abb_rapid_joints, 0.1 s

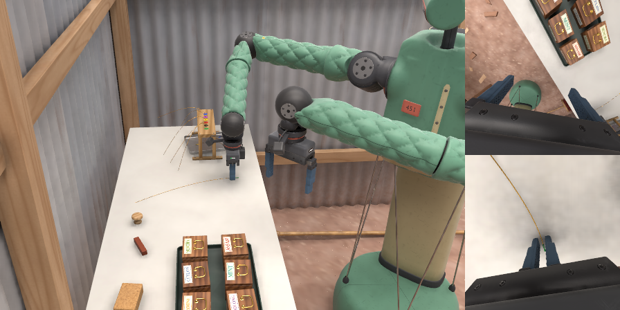R joints 27 92 -46 126 79 -74 85, 511 -532 812, 0 0 -100, -75 -67 0, 12. L joints 94 15 -80 88 -87 101 -106, 782 -114 1092, 0 0 -100, 0 -100 0, 110. Torso joints 617. Camera 1665 442 1740, -67 -56 -49, -65 76 0
T_ROB_R: MoveAbsJ [27.2,91.8,-45.9,126.3,79.4,-73.9,85.0], vmax, fine, tool0;
T_ROB_R: g_MoveTo 12.3;
T_ROB_L: MoveAbsJ [93.9,15.3,-80.0,88.4,-86.9,100.9,-106.3], vmax, fine, tool0;
T_ROB_L: g_MoveTo 110.0;
Set_torso [617.0];

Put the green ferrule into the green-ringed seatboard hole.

T_ROB_R: MoveAbsJ [27.2,91.7,-46.0,126.3,79.4,-73.9,85.1], vmax, fine, tool0;
T_ROB_R: g_MoveTo 9.3;
